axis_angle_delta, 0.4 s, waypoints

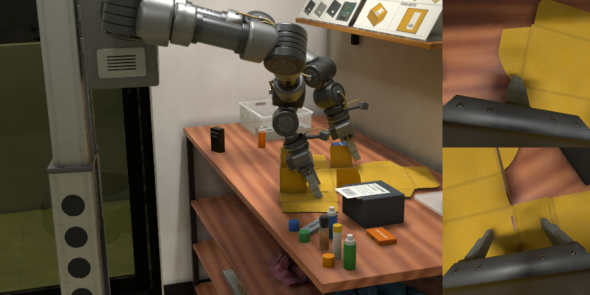R 548 -78 798, 41 -7 -91, -17 -99 0, 99. L 718 127 821, 40 -7 -91, -17 -99 0, 0. Base. Camera 149 -1831 1406, 7 96 -26, 100 -9 -3

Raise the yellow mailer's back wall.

right position: 0.2 0.1 -1.3; gripper: 9.9
left position: -1.8 0.3 1.0; rotation: -0.01 0.99 -0.14 0.7
base: 0.0 0.0 0.0
